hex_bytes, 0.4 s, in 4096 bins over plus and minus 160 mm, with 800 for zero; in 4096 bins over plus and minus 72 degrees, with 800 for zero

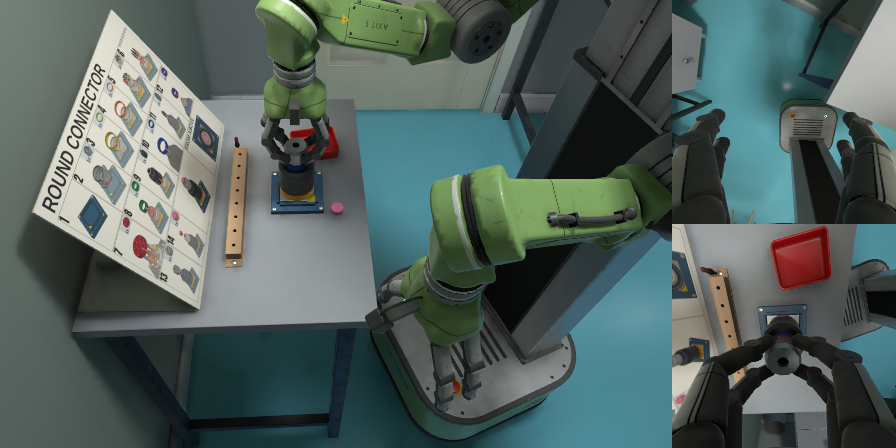R -41 631 607, 0 100 0, 100 0 3, 18, tips 19 -18 146, 18 16 146, -18 16 145, -18 -17 146. L 132 595 256, 0 100 0, -40 0 92, 126, tips 18 74 147, 18 -74 147, -18 -74 147, -18 74 147. Base. Camera 749, 3 81 58, 100 -4 0

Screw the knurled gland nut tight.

7FD7FC801801802DAFF92800800800800800800800800800800800800800800800800800800000800800800800800800800800800800800800800800800
